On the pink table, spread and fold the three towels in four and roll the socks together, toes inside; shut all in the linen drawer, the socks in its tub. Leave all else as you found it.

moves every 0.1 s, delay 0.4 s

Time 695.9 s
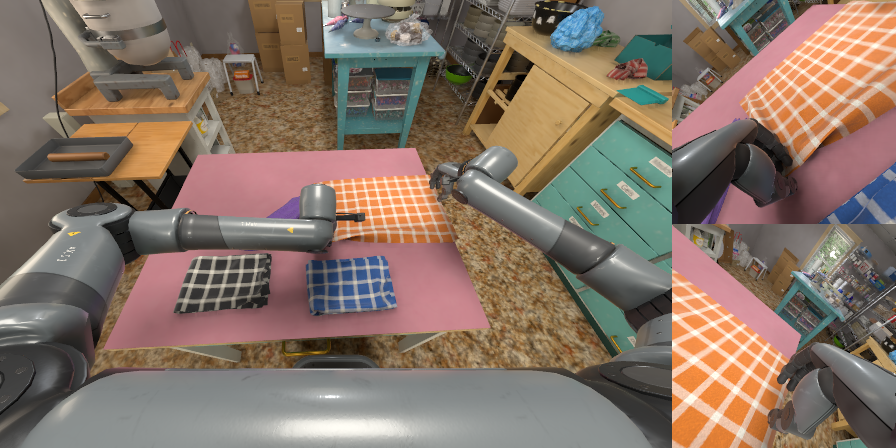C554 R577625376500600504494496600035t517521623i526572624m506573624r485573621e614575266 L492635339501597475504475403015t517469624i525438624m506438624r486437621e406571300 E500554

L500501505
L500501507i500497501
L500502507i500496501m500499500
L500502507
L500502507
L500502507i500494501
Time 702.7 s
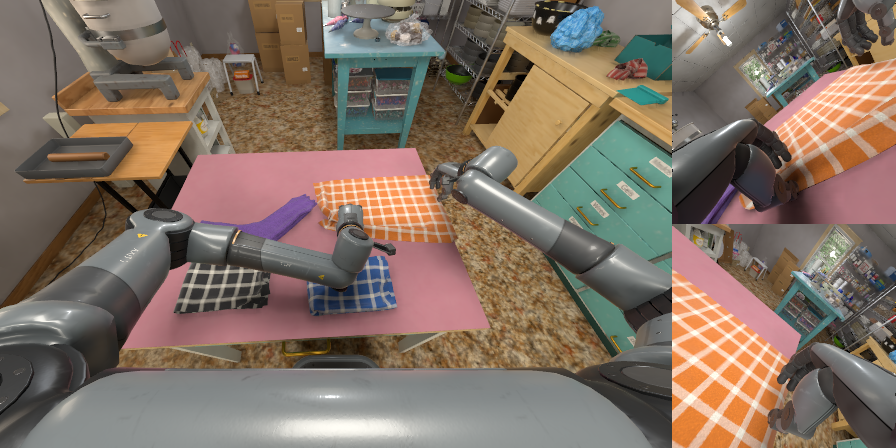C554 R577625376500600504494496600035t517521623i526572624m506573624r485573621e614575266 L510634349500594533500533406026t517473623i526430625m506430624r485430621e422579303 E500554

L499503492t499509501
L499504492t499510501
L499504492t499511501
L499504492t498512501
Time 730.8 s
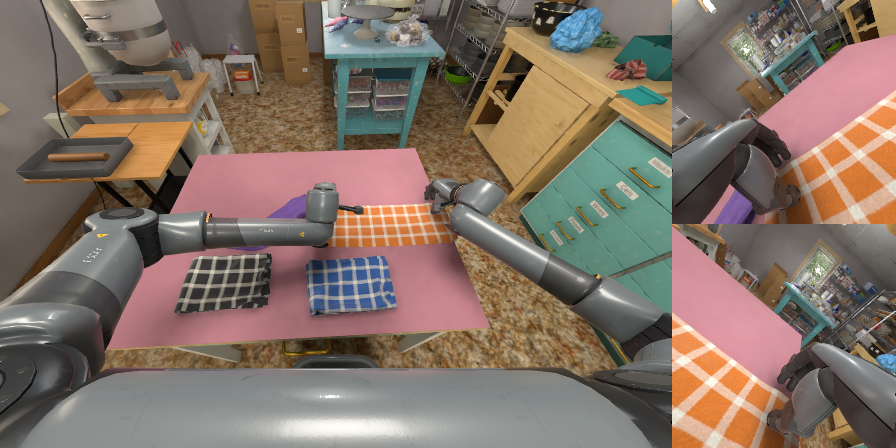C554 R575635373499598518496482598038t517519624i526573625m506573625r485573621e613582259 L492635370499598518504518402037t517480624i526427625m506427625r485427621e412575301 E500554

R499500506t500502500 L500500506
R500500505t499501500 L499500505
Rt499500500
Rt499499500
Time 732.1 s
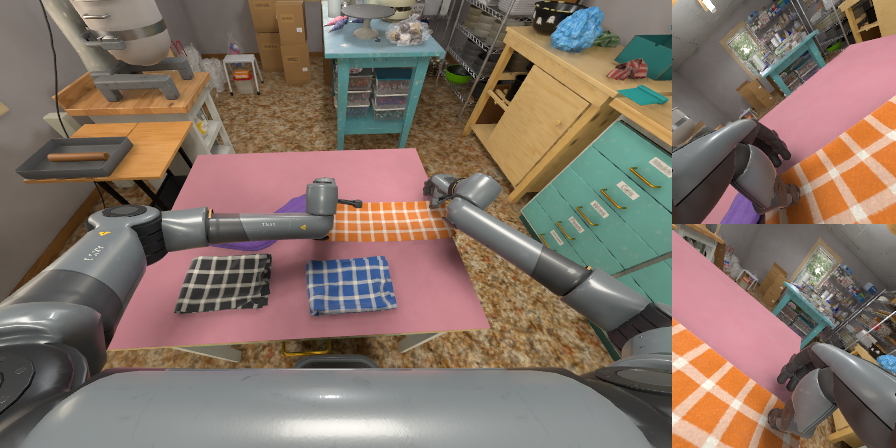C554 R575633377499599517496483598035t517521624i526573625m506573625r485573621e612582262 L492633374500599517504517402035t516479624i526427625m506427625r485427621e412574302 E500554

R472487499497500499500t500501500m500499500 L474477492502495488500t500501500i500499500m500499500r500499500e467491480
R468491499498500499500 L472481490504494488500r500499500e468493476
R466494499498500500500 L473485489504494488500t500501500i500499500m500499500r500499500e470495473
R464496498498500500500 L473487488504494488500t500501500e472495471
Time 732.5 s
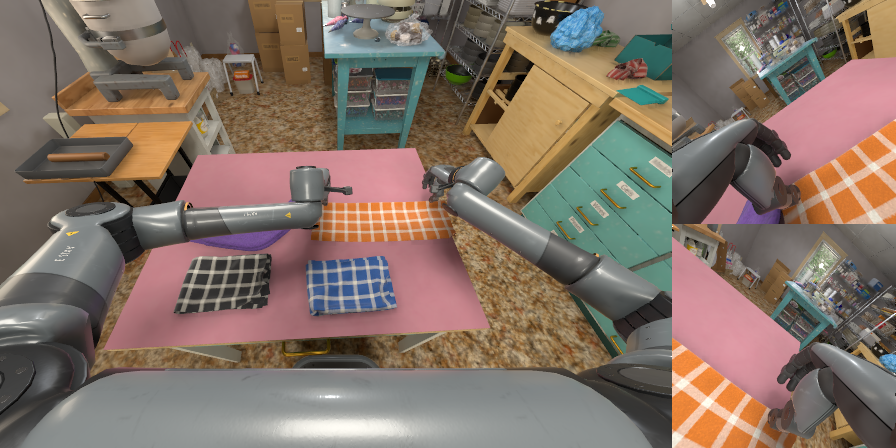C554 R569625377499599512496488599035t517521624i526572625m506573625r485573621e612579266 L487623373512598515504515401037t517480624i526427625m506426625r485426621e402570297 E500554

R464498498497500500500i500499500m500499500r500499500 L473488489504494488500t500502500i500499500m500499500r500499500
R463499498497500500500 L475488490503495487500i500499500
R461499499497500500500t500501500 L476489490502496487500i500499500m500499500r500499500
R461501498496500500500e480504521 L478490490502497488500
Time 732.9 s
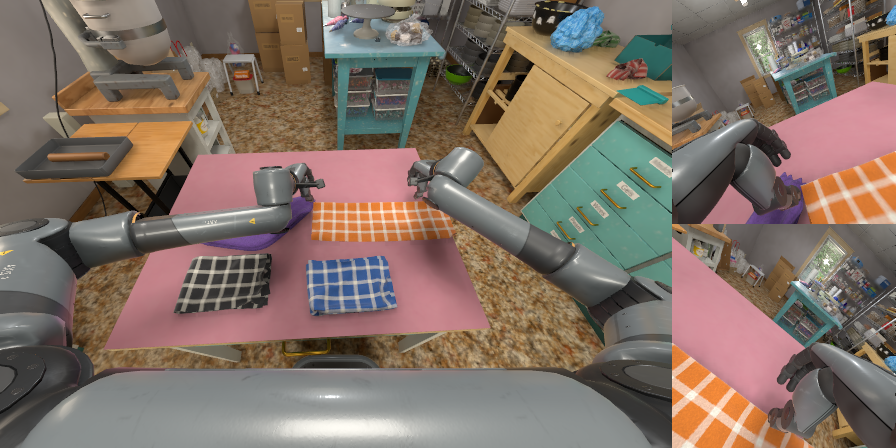C554 R554622376500600509496491600034t517522624i526572625m506572625r485572621e607582272 L475615368528593523517519403039t516481624i526426625m506425625r485425621e388567286 E500554

R461501498496500500500i500499500m500499500r500499500 L479491491502497488500t500501500i500499500m500499500r500499500
R461501498496500500500 L480492492502497488500
R461501497497500500500t500501500 L482492491502498488500i500499500m500499500r500499500
R461502497498500500500 L483493492502497488500
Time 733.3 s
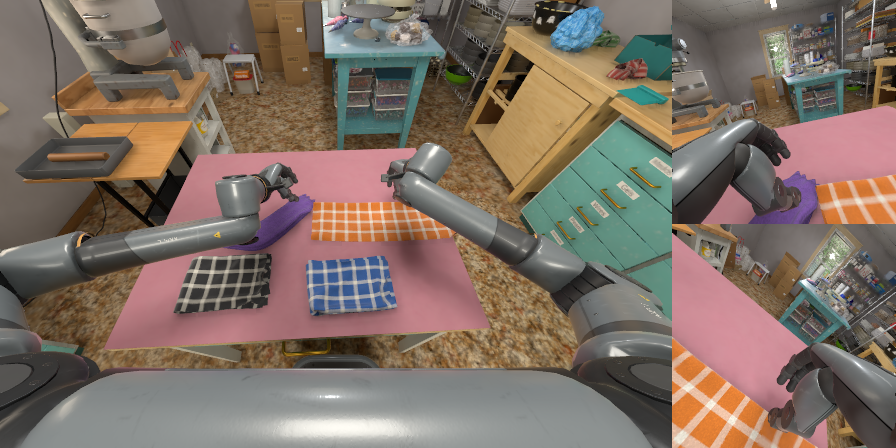C554 R537622375500600503496497600032t517522624i526571625m506571625r485571621e599585281 L465609364544585529526519405041t516482624i526425625m506424625r485424621e379564272 E500554

R461502497t500501500i500499500r500499500 L485494492502497488500t500501500i500499500m500499500r500499500e492493477
R461503497 L486494492502497489500
R462505497t500501500m500499500 L487495493502497489500t500501500i500499500r500499500
R462506497t500506499i500498499m500498499 L489495494502498488500
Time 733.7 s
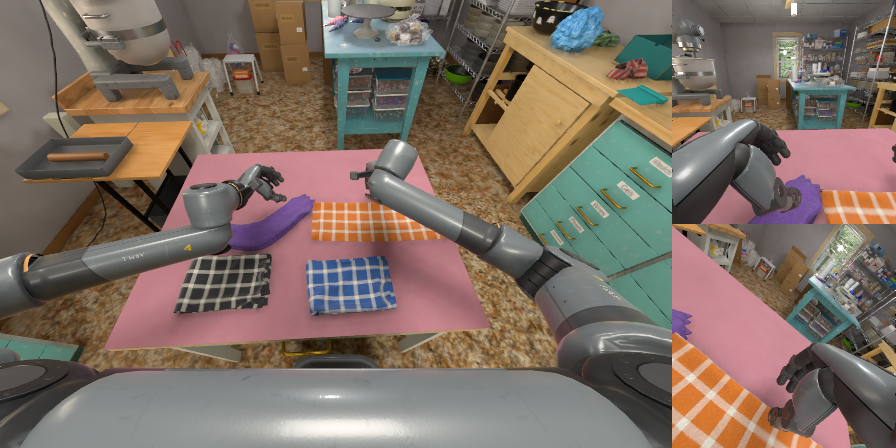C554 R520622374500600498496502600031t517523624i526570625m506570625r485571621e588588289 L457605360557575533533516407043t516483624i526424625m506423625r485423621e373560260 E500554

R463506497t500501500i500499500m500499500r500499500e475501511 L490496494502498489500
R468508497t500504499i500498500m500499500e478500509 L492497495501498491500
R474507498t500498500i500500501 L494498496501498492500t500501500m500499500
R481505498 L496498497501498494500e503516486
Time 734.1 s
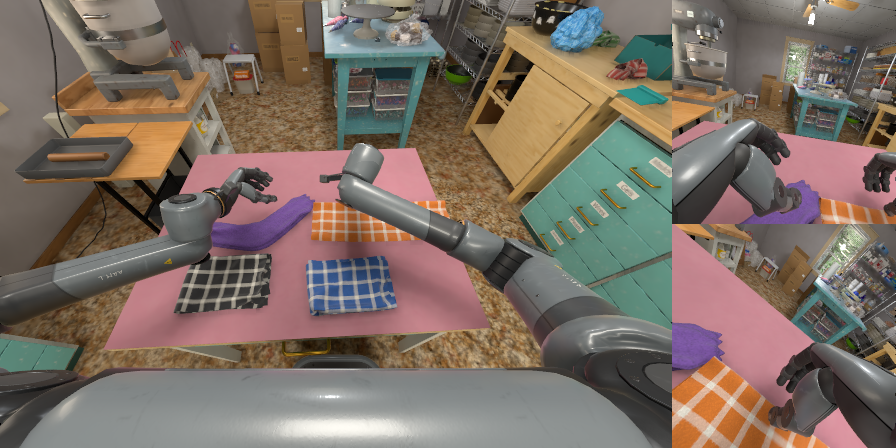C554 R503624372500600498496502600028t517525623i526569624m506569624r485570621e576590294 L452602357568563538539512409044t516483624i526423625m506423625r485423621e371560251 E500554

R487503498i500501500 L498499498501499496500e503514489
hold
R499500500 L500500500
hold
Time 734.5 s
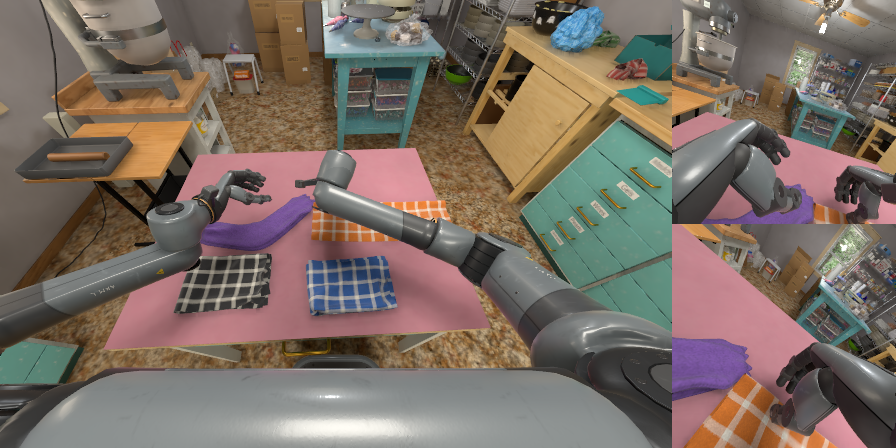C554 R491627371500600498496502600026t517526623i525568625m506568624r485569621e568590297 L449601355574554541543509410045t516484624i526423625m506422625r485422621e371565244 E500554

hold
R499503501
R498507503
R498509504
R498508504
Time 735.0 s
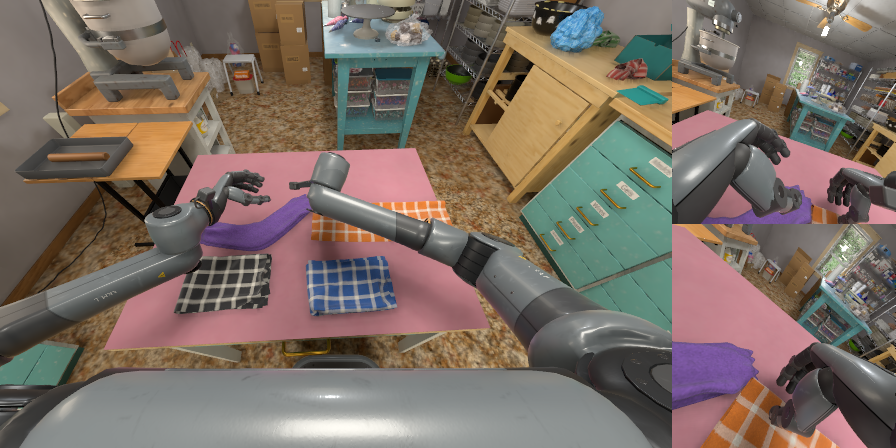C554 R489628371500600498496502600027t517525623i525569625m506568624r485569621e566590297 L449601355575552541544509410046t516484624i526423625m506422625r485422621e372566242 E500554

R498508503
R498507503 L500500500
R498505502
hold
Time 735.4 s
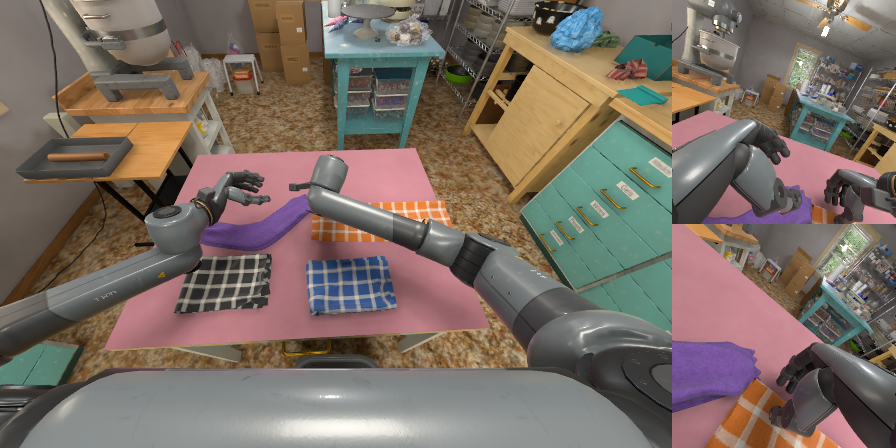C554 R488631373500600498496502600027t517525623i525569625m506568624r485569621e565590297 L449601355575552541544509410046t516484624i526423625m506422625r485422621e372566242 E500554

hold
hold
R501501500
R500504500
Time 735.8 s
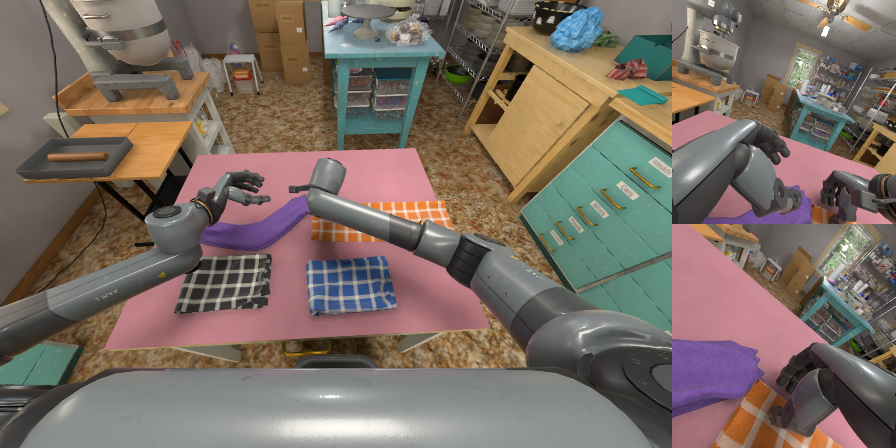C554 R487634374500600498496502600027t517525623i525569625m506568624r485569621e563591297 L449601355575552541544509410046t516484624i526423625m506422625r485422621e372566243 E500554

R500506500
R500506501
R500505501
R499505500
R499505499
R500505499
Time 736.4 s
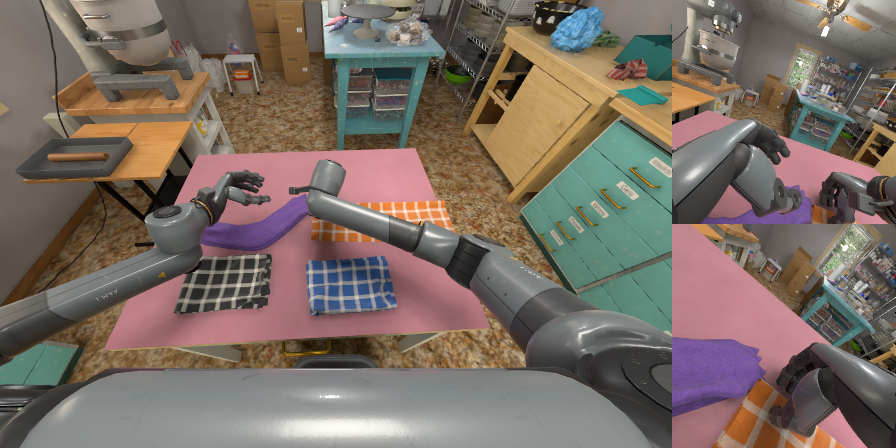C554 R488635374500600498496502600027t517525623i525569625m506568624r485569621e563591297 L449601355575552541544509410046t516484624i526423625m506422625r485422621e372566243 E500554

hold
R500504500
Rt500501501
hold
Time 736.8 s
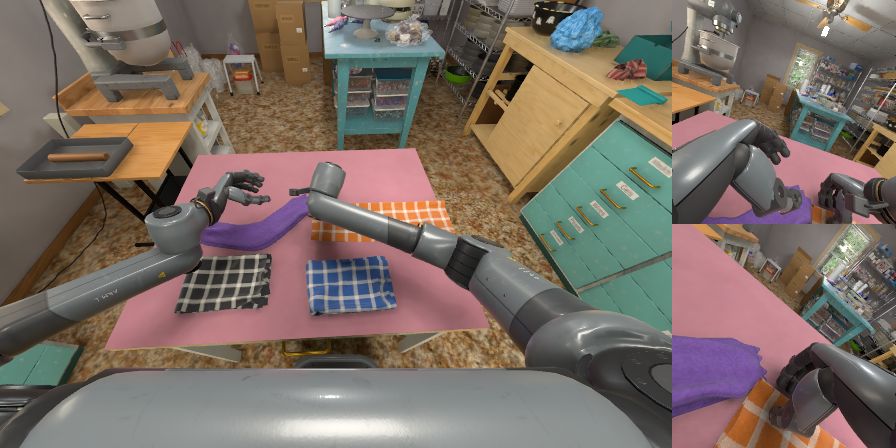C554 R487636374500600498496501600028t517524623i525568624m506568624r485569621e563592297 L449601355575552541544509410046t516484624i526423625m506422625r485422621e372567243 E500554

hold
R500503500
Rt501501500
Ri500501501
hold
Rt502500500
hold
Rt501502500i500499500m500498500r500498500
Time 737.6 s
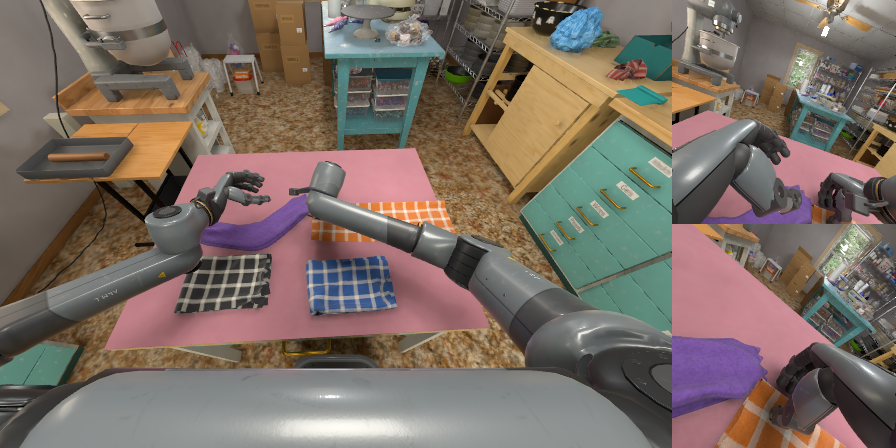C554 R487636374500600498496502600027t516525624i525568625m506568624r485569621e562591297 L449601355575552541544509410046t516484624i526423625m506422625r485422621e372567243 E500554

Rt501503500
Rt500502499i500498499m500501500r500496500
Rt501508498i500495499m500499500r501494500
Rt502516496i499490498m500497499
Rt503526492i499485496m500493498r500496500
Rt504529488i499483494m500491497
Rt502516493i499490496r500498500
R501502499t501510497i499492498m500497500r500497500
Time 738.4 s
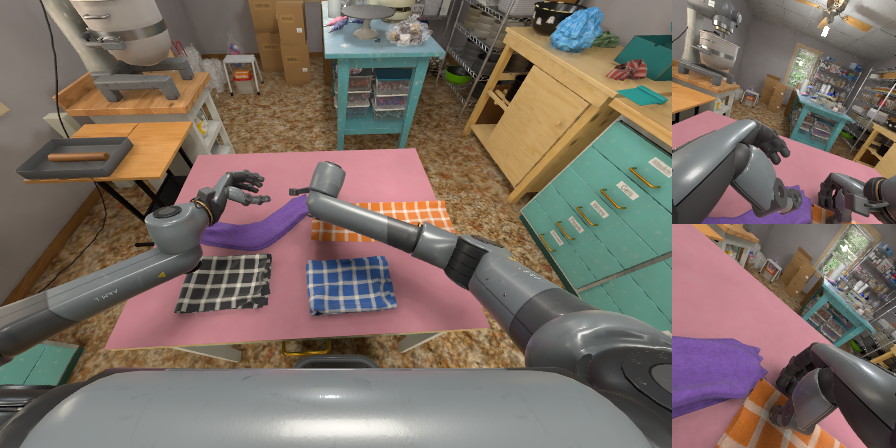C554 R487636374500600498496502600021t517528623i525565624m506567624r486563621e563591297 L449601355575552541544509410046t516484624i526423625m506422625r485422621e372566243 E500554

Rt501505499i500494499m500500501
Rt500501500i500495499r500497500
Rt500499501i500496499m500500501r500497500
R501504500t500498501i500497499m500500501
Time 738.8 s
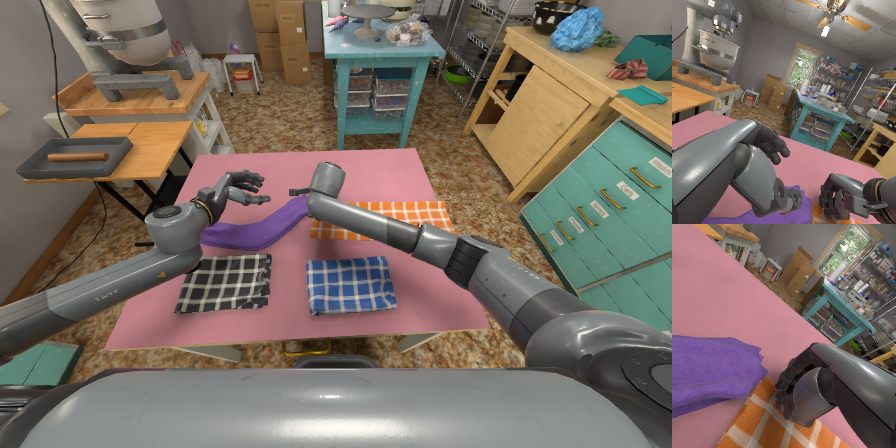C554 R487637374500600498496502600000t518545619i524557623m506558622r486560621e563592297 L449601355575552541544509410046t516484624i526423625m506422625r485422621e372566243 E500554

Rt500495502i500500501m500501501r500501500
Rt500494502i500503501m500502501r500501500
R501503499t500500501i500500501m500499500r500499500
Rt501507498i500497499m500498499
Rt501508498m500497499
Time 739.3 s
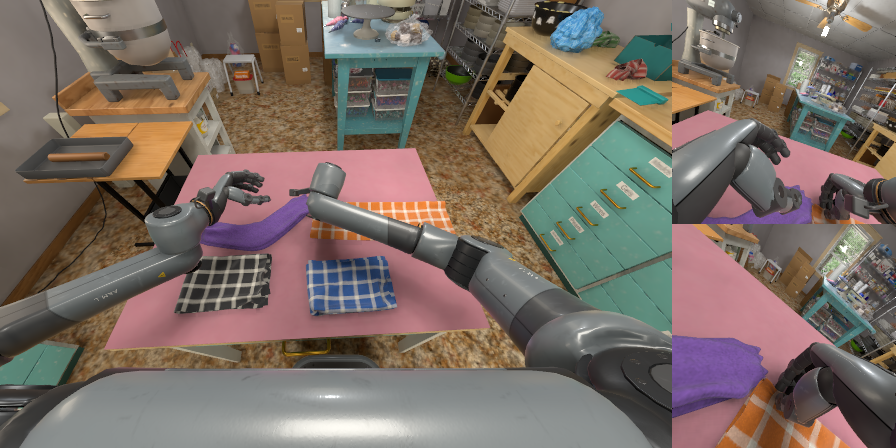C554 R487637374500600498496502600000t517541621i524556623m506559624r487556621e563592297 L449601355575552541544509410046t516484624i526423625m506422625r485422621e372566243 E500554

Rt502513495i499492497m500496499r500498500
Rr500499500
Rt503520491i499487495m500494498r500499500
Rt504524487i499484493m500493497r500499500
Rt504525487i499483493
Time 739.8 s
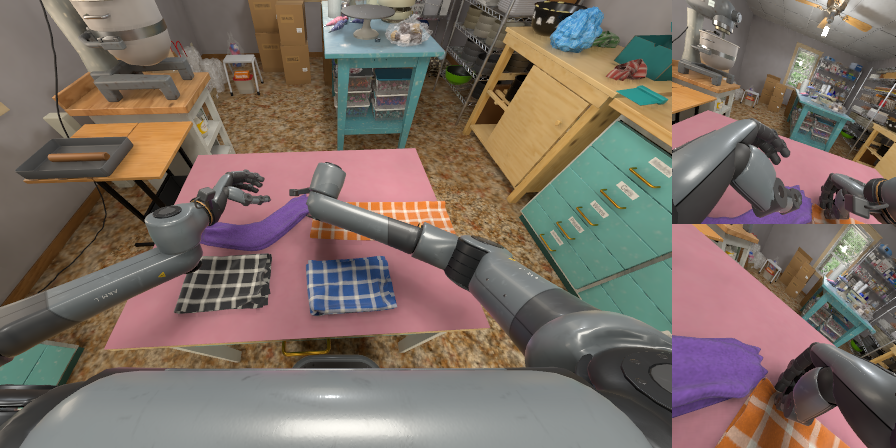C554 R487636374500600498496502600000t517543621i524557624m506557623r487555621e563592297 L449601355575552541544509410046t516484624i526423625m506422625r485422621e372566243 E500554

Rm500493497r500499500
hold
R501503500t504525487i499482493m500492497r500499500
Rr500499500
Ri499482492r500499500
Rt505526486i499482492m500492496r500498500
hold
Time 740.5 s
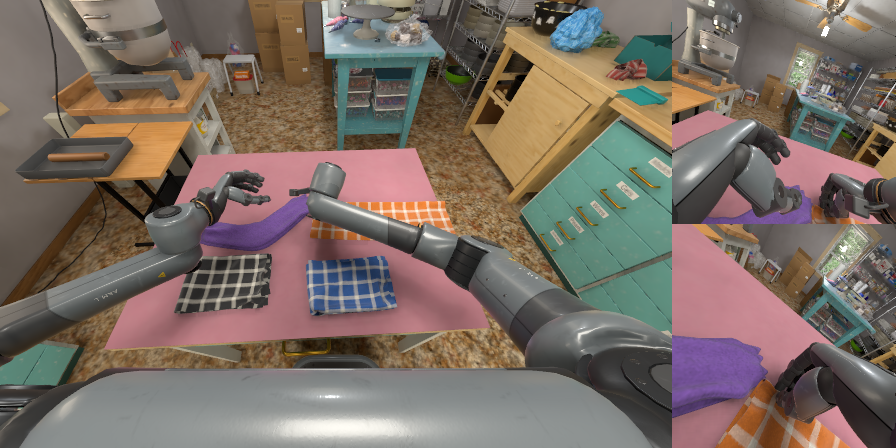C554 R487636374500600498496502600000t517545621i524556624m506555624r487553621e563592297 L449601355575552541544509410046t516484624i526423625m506422625r485422621e372566243 E500554

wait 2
R501499499
R501495499499500501500 L501500500
R502488500500501502500 L502500500
R503482499501502502500 L503500500
R503478499501502503500 L504500500
R504477499501502504500 L504499500
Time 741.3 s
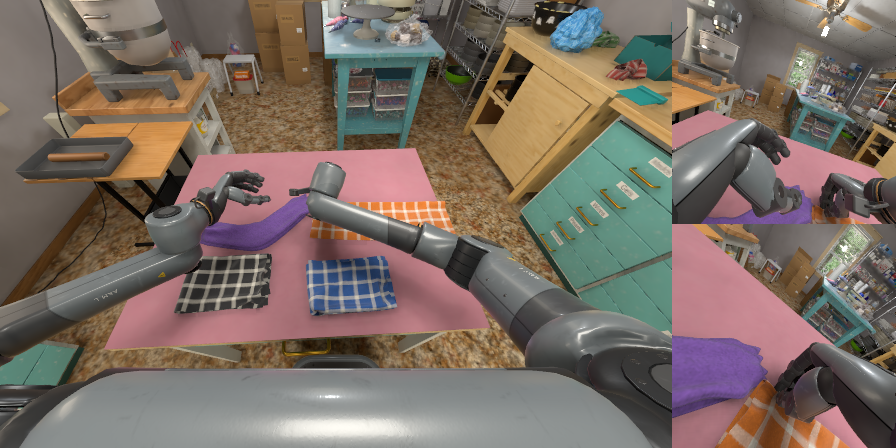C554 R487636374500600498496502600000t516545621i524556624m506555623r487551621e563591297 L449601355575552541544509410046t516484624i526423625m506422625r485422621e372566243 E500554

R505477499502503504500 L505499500500499499500
R507478498502503504500 L507500500500499498500
R508478497501503505500 L508500500500500498500
R509479497501503505500 L508500500501500497500
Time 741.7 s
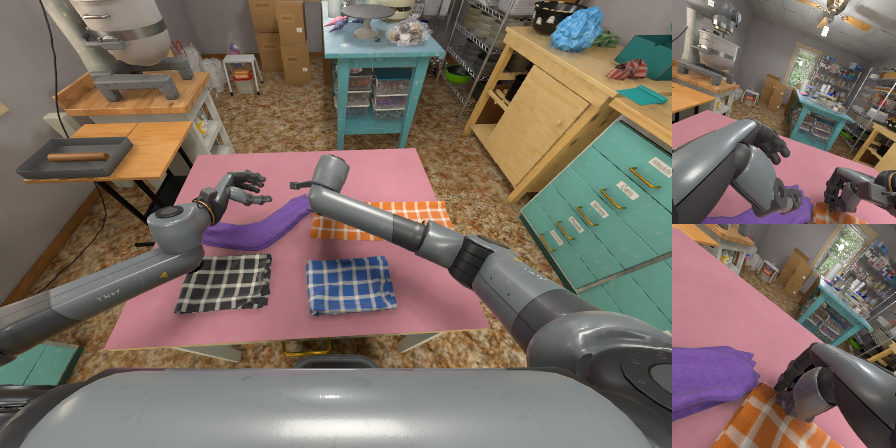C554 R488628374495600499498501600000t516545621i524556624m506555623r487551621e566591297 L450601355575552541544509410046t516484624i526423625m506422625r485422621e372567243 E500554

R509479497502503505500e512498498 L509500500501499497500
R510479497502503505500 L509500501500499497500
R510479496501503505500 L510499501500499496500
R511480497501504504500 L510499500501499496500e507517499
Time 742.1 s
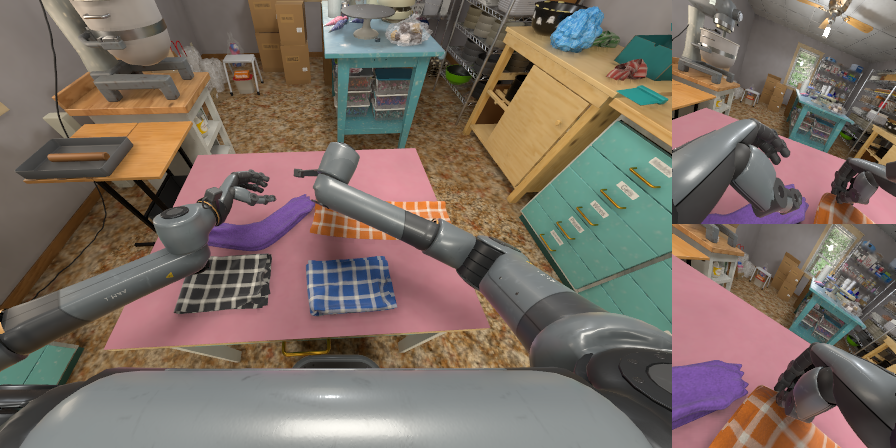C554 R491618373488599502503499600000t516545621i524556624m506555623r487551621e570591295 L453601355576550542544508411046t516484624i526423625m506422625r485422621e373571244 E500554

R511480497501503504500 L511500499501499497500e509520498
R511479496502503504500 L511500500501499497500e509519499
R511479496502503505500 L512499500501499497500e509517500
R511480497501503505500 L512499500500500497500
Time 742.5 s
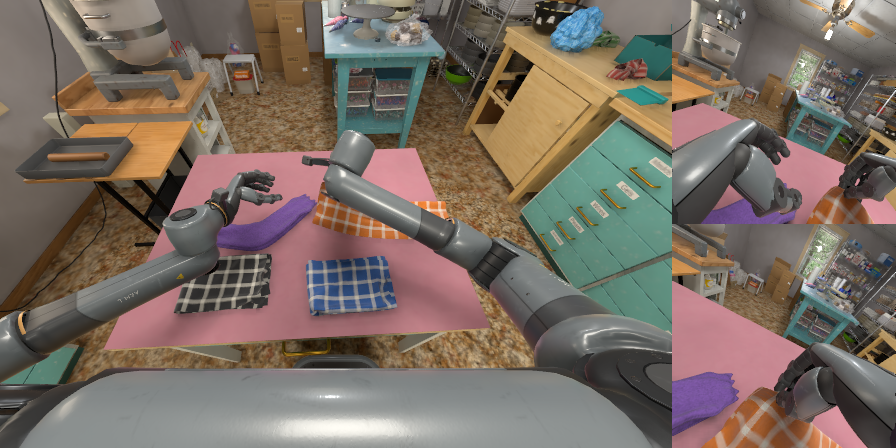C554 R496608371481598505508496600000t516545621i524556624m506555623r487551621e575591294 L457600356578546543546506411046t516484624i526423625m506422625r485422621e376577244 E500554

R512481497501503504500 L513500500500500497500
R512481496501503504500 L513501499501499497500
R513481496501503505500 L514500499501499497500
R514481496501503504500 L515500499500499496500
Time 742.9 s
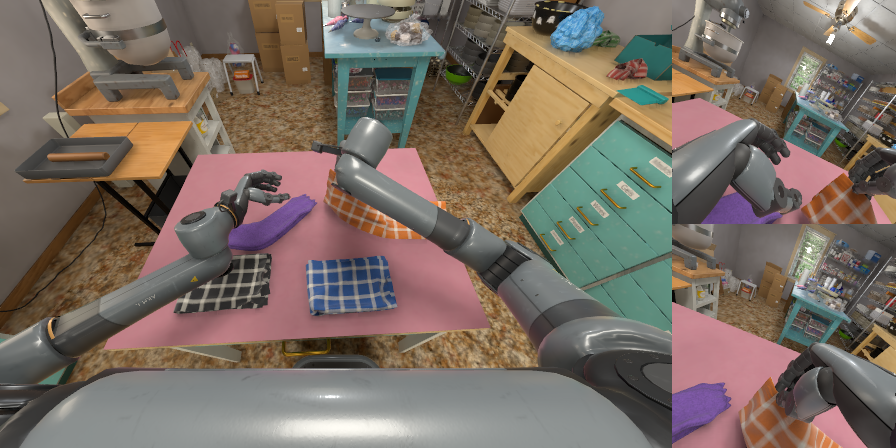C554 R500599370474596509513495599000t516545621i524556624m506555623r487551621e579591292 L462600356579541545548505412046t516484624i526423625m506422625r485422621e379584245 E500554

R514481496502503504500 L516500499500499496500
R513482496502503504500 L516499499501499497500
R512484496501503504500 L514499500501499497500e510511504
R511486497501503503500 L513500500
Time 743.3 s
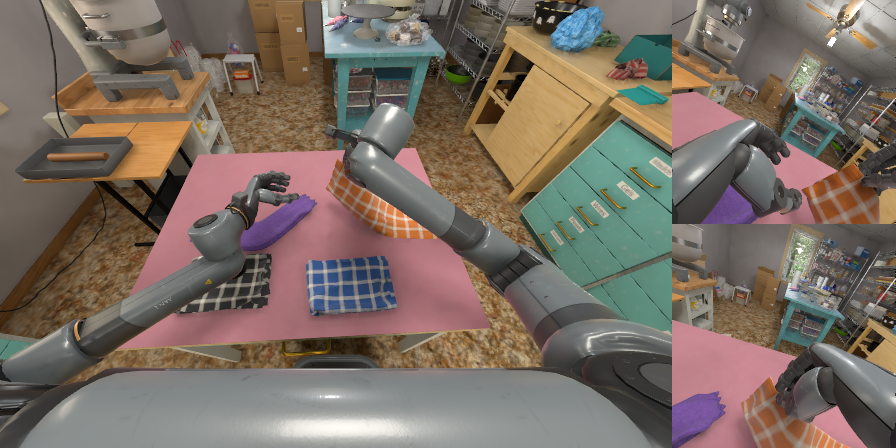C554 R506590368468594512518494598000t516545621i524556624m506555623r487551621e582591290 L468600356581537546549503413046t516484624i526423625m506422625r485422621e384591246 E500554

R508490498501502502500 L510500499500500498500
R506493498500501502500e505497499 L506500499500500498500
L503500500
L501500500
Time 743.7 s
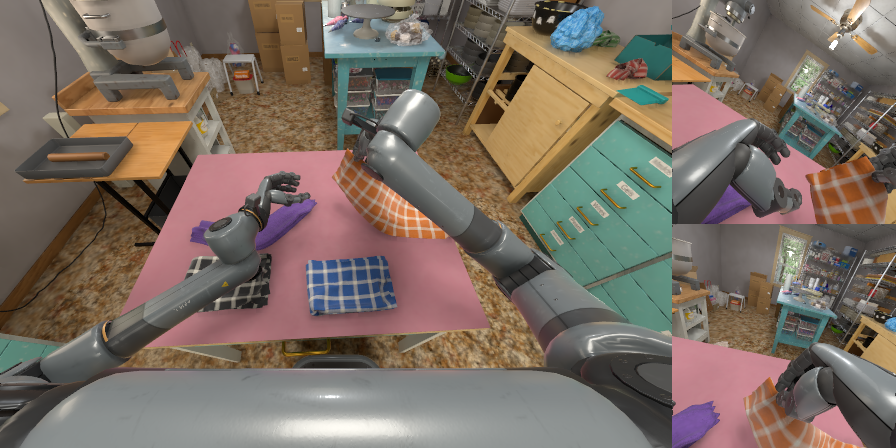C554 R511583367463591516523493597000t516545621i524556624m506555623r487551621e585591288 L475600355582533548550501413046t516484624i526423625m506422625r485422621e388596247 E500554

hold
hold
R500499500
hold
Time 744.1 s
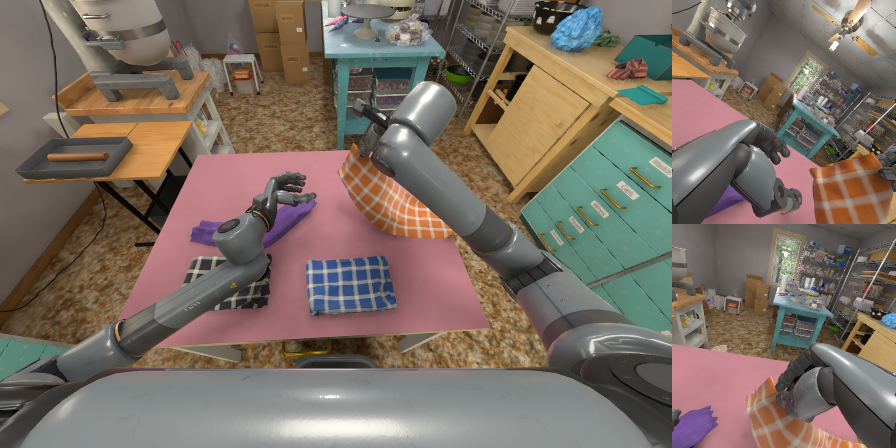C554 R513580366461591516524493597000t516545621i524556624m506555624r487551621e586591287 L478600355582531548550500413046t516484624i526423625m506422625r485422621e390597247 E500554

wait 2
R500500500500498500500
R501500501500495500500 L500499501500501500500
R501500502500493500500 L500499502
R501500502500491500500 L500498503500502500500
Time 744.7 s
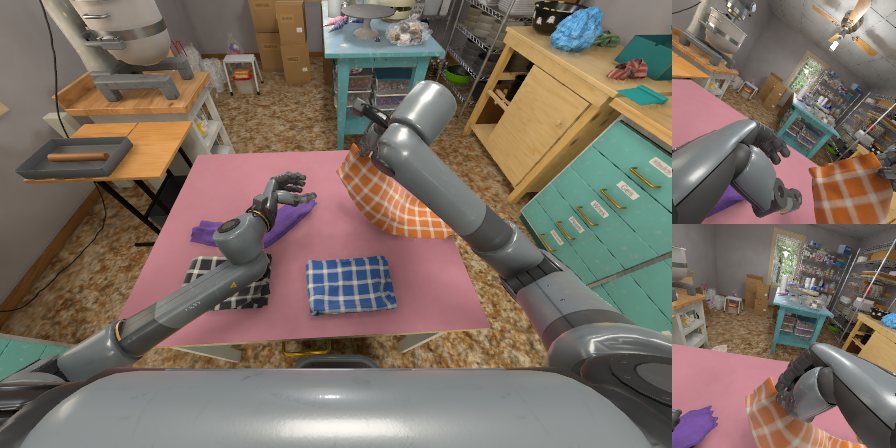C554 R513580366461591516524493597000t516545621i524556624m506555624r487551621e586591288 L478600355582531548550500413046t516484624i526423625m506422625r485422621e390597247 E500554

R501500502500489501500 L500497503500503501500
R502500502500488501500 L500497503500503501500
R502500502500488500500 L500498502500502500500
R501500502500488500500 L499498502500502500500
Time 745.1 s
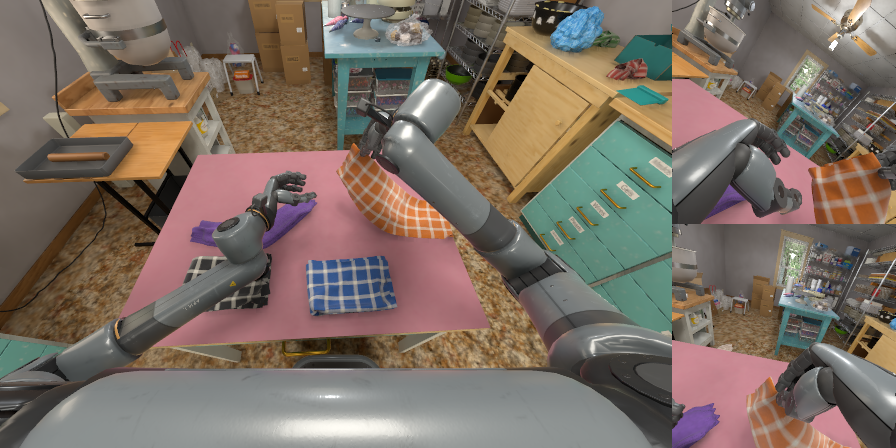C554 R514580366460591513516493598000t516545621i524556624m506555624r487551621e588590287 L478600356583531547549500413046t516484624i526423625m506422625r485422621e389596248 E500554

R501499502500487500500 L499497503500503501500
R501499502500487500500 L500498503500503501500
R501500503500488501500 L500499503500502500500
R502500503499488501500 L500497503500502500500
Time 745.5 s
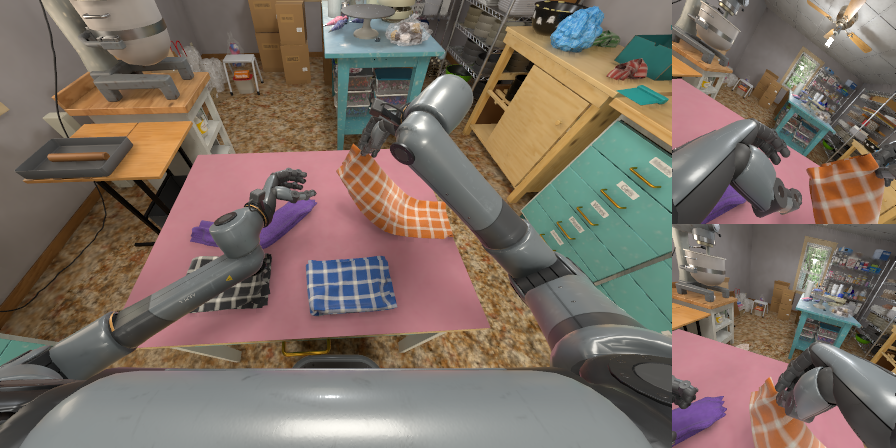C554 R514580367458591506498493600000t516545621i524555624m506555624r487551621e590589286 L478598357585532543545500411046t516484624i526423625m506422625r485422621e387594250 E500554

R502500502500488500500 L499497503500503500500
R501500502500487500500 L499498503499503501500
R500500502500487500500m500491496 L499498503499502501500
R501499503500488500500 L500497503500502500500
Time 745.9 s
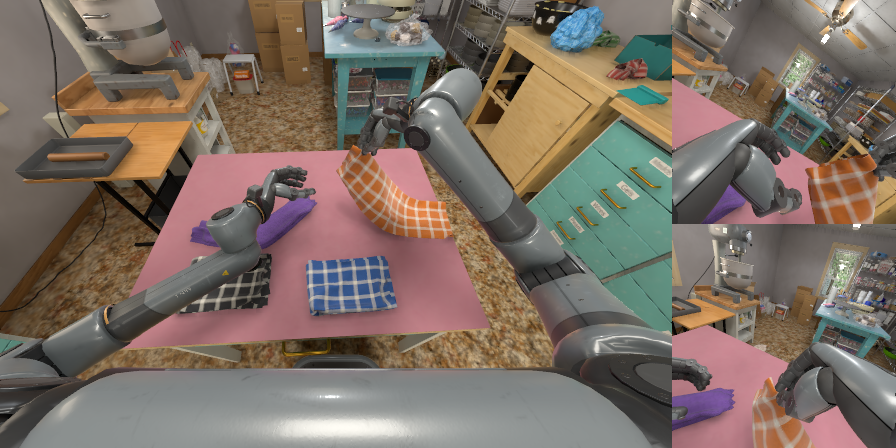C554 R514580368457590497479493597000t516546621i524555624m506555624r487551621e591587287 L478598358586532540542500409046t516484624i526423625m506422625r485422621e386591253 E500554

R501500502499488501500 L500498503500503500500
R501500502500488501500 L500497503500503501500
R501500502500488500500 L500498503500503501500
R501500502500488500500 L499498503
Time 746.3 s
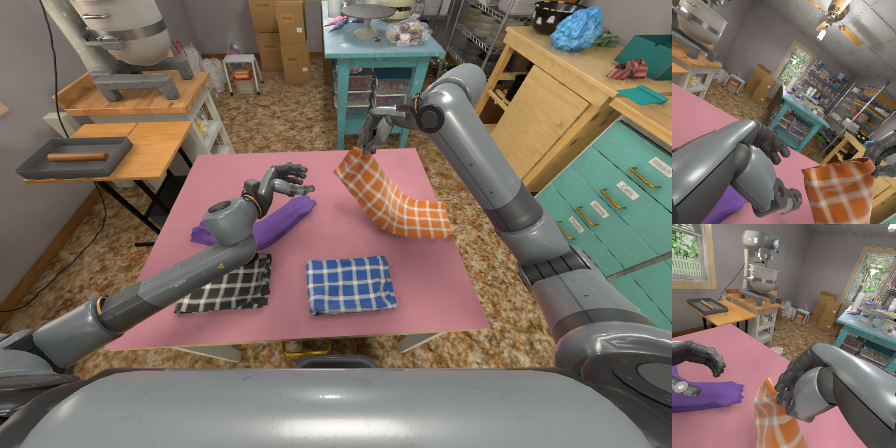C554 R515580369459591489460493591000t516546621i524555624m506556624r487551621e591585289 L477597359587533536538500408046t516484624i526423625m506422625r485422621e384588255 E500554

R500499502500488500500 L500497503500502500500
R501500502499490500500 L500498502500502500500
R501499502500493500500 L499499501500502500500
R500500501500495500500 L500499501
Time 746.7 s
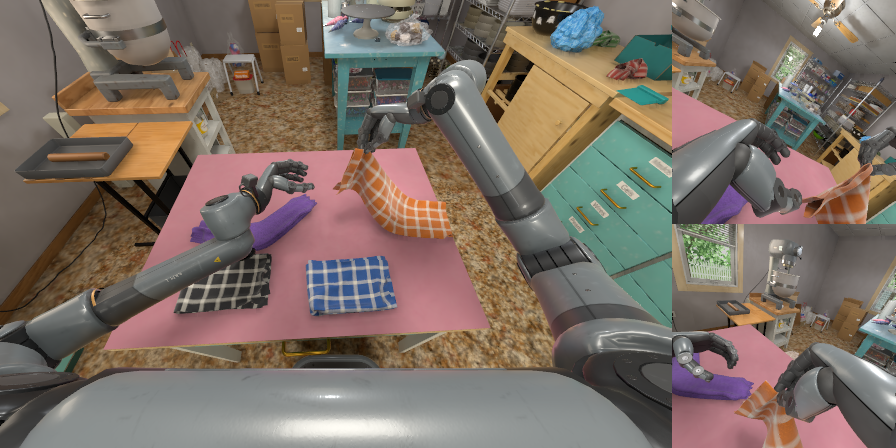C554 R516580369461590481444493582000t515546621i524555624m506556624r487551621e590582292 L477596361588534532534500406046t516484624i526423625m506422625r485422621e383585258 E500554

hold
hold
hold
hold
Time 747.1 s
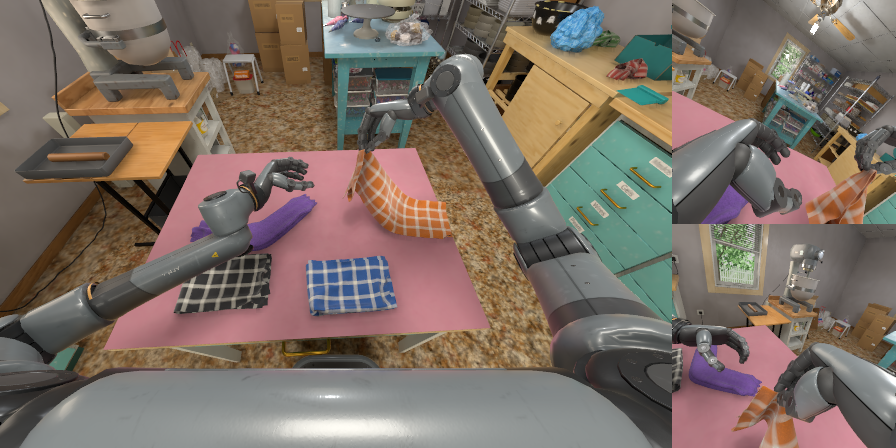C554 R516580370464590476433493574000t515546621i524555624m506556624r487551621e588580294 L477595361589534530531500405046t516484624i526423625m506422625r485422621e382583259 E500554

hold
hold
hold
hold
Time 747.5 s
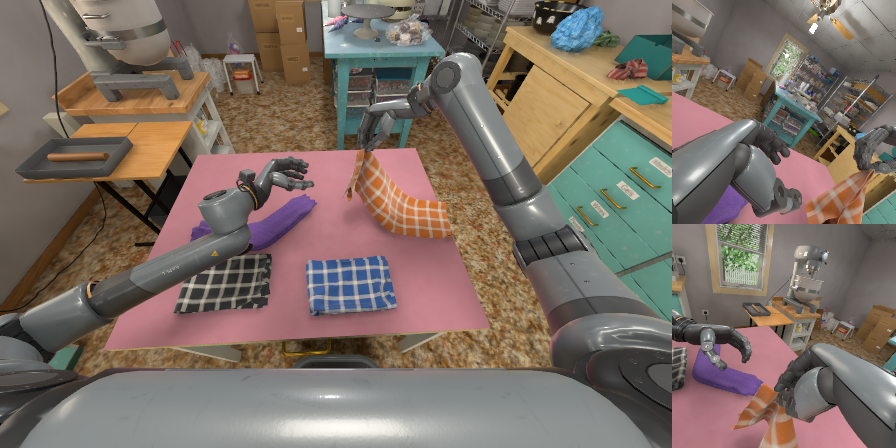C554 R516580370465590476432493573000t515546621i524555624m506556624r487551621e588580295 L478595362589534530531500405046t516484624i526423625m506422625r485422621e382583259 E500554

hold
hold
hold
hold
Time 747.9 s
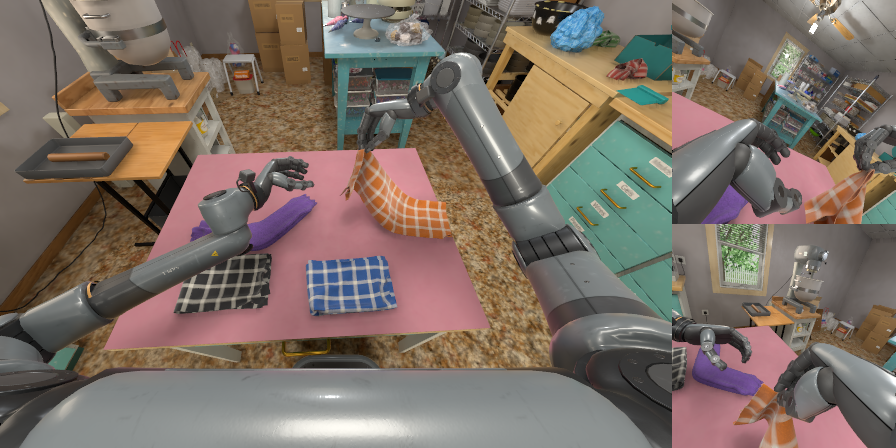C554 R516580370464590476432493573000t515546621i524555624m506556624r487551621e588580294 L478595362589534530531500405046t516484624i526423625m506422625r485422621e382583259 E500554

hold
hold
hold
hold
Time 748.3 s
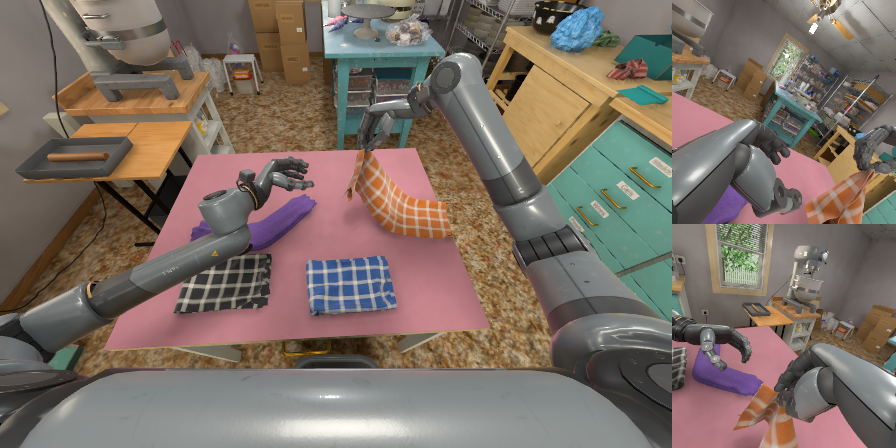C554 R516580370464590476432493573000t515546621i524555624m506556624r487551621e588580295 L478595362589534530531500405046t516484624i526423625m506422625r485422621e382583259 E500554

hold
L501499497500498500500
L502499494499496501500m500501500
L505498492499494501500
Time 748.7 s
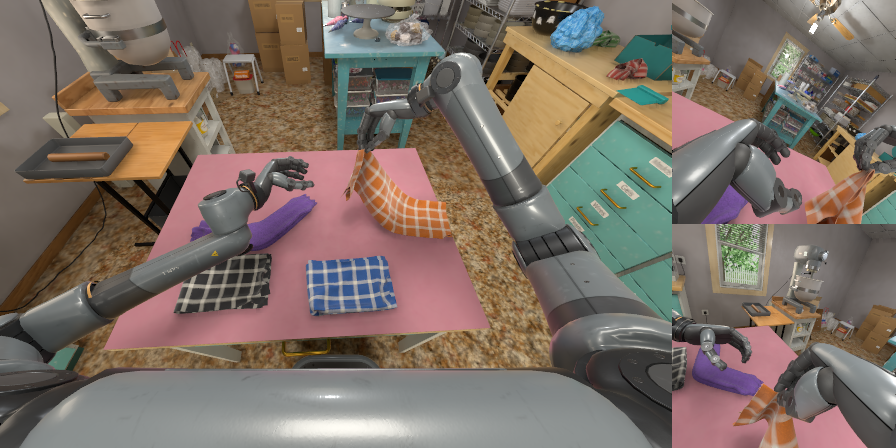C554 R516580370464590476432493573000t515546621i524555624m506556624r487551621e588580295 L478595362589534530531500405046t516484624i526423625m506422625r485422621e382583259 E500554

L508498490500492501500t501499500
L510498489500490501500e510515498
L511497489499489501500m500501500r500501500
L513497491499489501500t500499500i500501500
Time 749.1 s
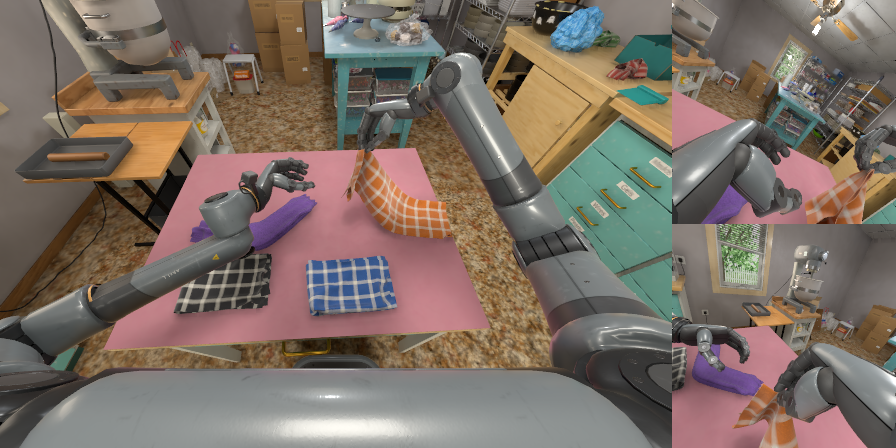C554 R516580370465590476432493573000t515546621i524555624m506556624r487551621e588580295 L479594360587535534537500407045t516484624i526423625m506423625r485422621e383585258 E500554

L515498492499489501500i500501500
L516499494499488501500
L517499496500488501500m500501500r500501500
L518499498500489501500t500496500i500502500m500502500e529518514
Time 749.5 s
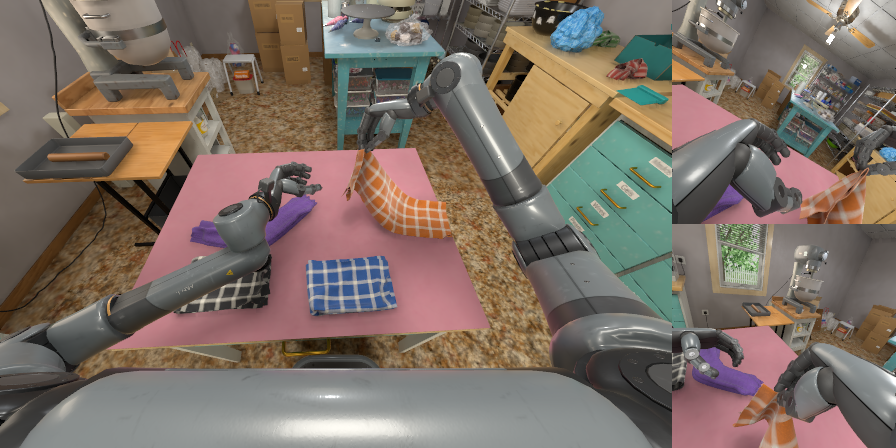C554 R516580370465590476432493573000t515546621i524555624m506556624r487551621e588580295 L483593356580537548551500414044t517484624i526423625m506423625r485423621e388593258 E500554

L519499499499489501500t500498500r500502500e531516517
L521500500499489501500t500496500i500502500r500501500e535515518
L523500501499489501500t499500500i500501500r500501500
L522500502499490501500t500501500
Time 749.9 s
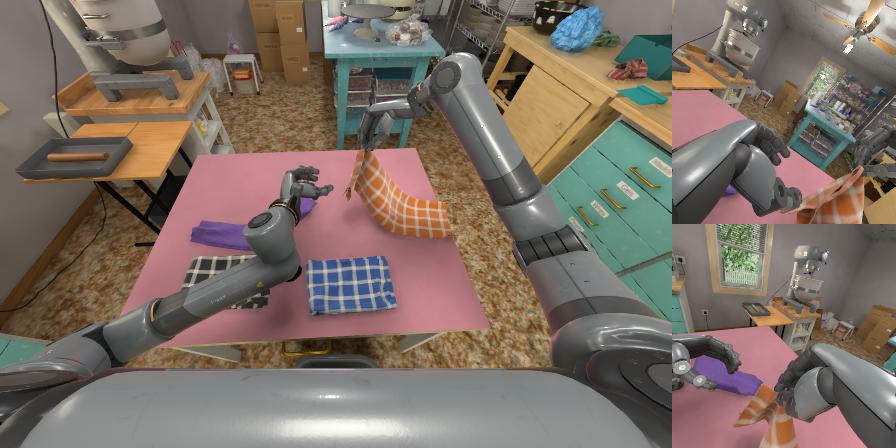C554 R516580370465590476432493573000t515546621i524555624m506556624r487551621e588580295 L490593354569538561566500425042t517482624i526424625m506425625r485424621e400602262 E500554

L519500503500492501500t500501500r500501500
L515500502500494501500
L510500502500496500500
L505500501500498500500
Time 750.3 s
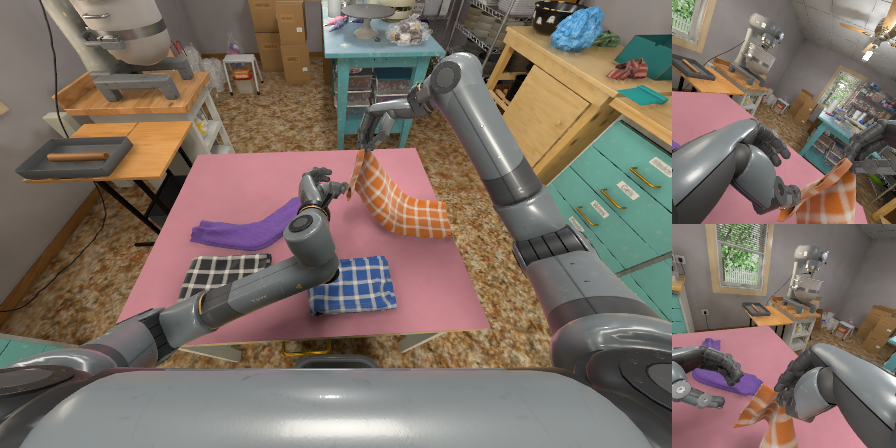C554 R516580370465590476432493573000t515546621i524555624m506556624r487551621e588580295 L498593355558540571578500437038t517480624i526426625m506426625r485425621e417608269 E500554

hold
hold
hold
L501501502t500499500i500501500m500501500
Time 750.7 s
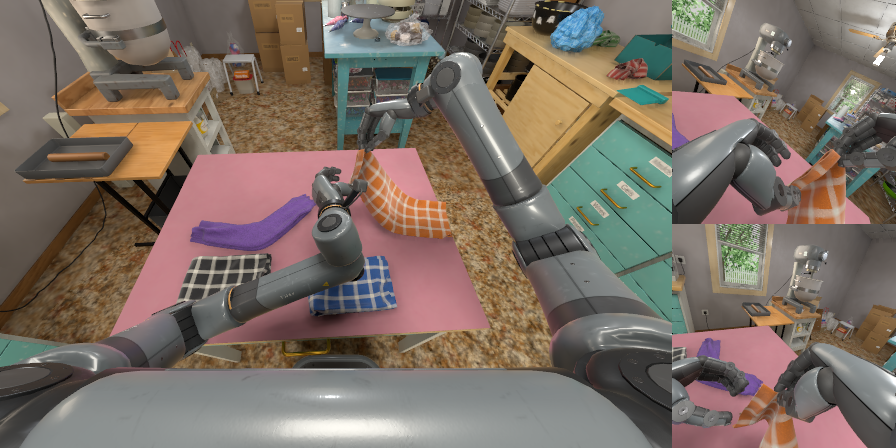C554 R516580370465590476432493573000t515546621i524555624m506556624r487551621e588580295 L503593356552540575582500443039t517481624i526426625m506426625r485426621e425609272 E500554

L503503505t500498500i500502500m500502500r500502500
L505504508t500495499m500502499e504497507
L506506510t500498500i500502500m500502500r500502500e505497508
L507506511t500497500m500502500e506498506
L506505510t501494499i500504499m500503499r500501500e507498506
